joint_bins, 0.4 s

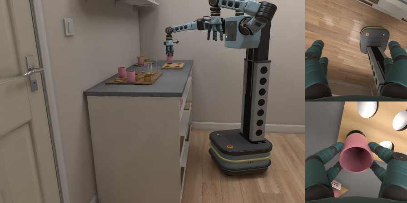R joints 114 73 -125 72 -80 81 86, 471 -538 924, -1 0 -100, 0 100 0, 41, tips 19 -29 131, 19 29 131, -19 29 131, -19 -28 131. L joints 144 75 -116 124 -65 104 -41, 350 289 1095, 0 0 -100, 0 -100 0, 112, tips 19 66 131, 19 -66 131, -19 -66 131, -19 66 131. Torso joints 672. Base. Camera 974 1904 1171, -13 -95 -27, -99 14 -4

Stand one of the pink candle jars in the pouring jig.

123 127 128 127 129 123 128 61 128 128 128 128 128 128 128 128 128 128 128 128 128 128 128 128 128 128 128 255 128 128 128 128 128 128 128 128 128 128 128 128 128 128 128 128
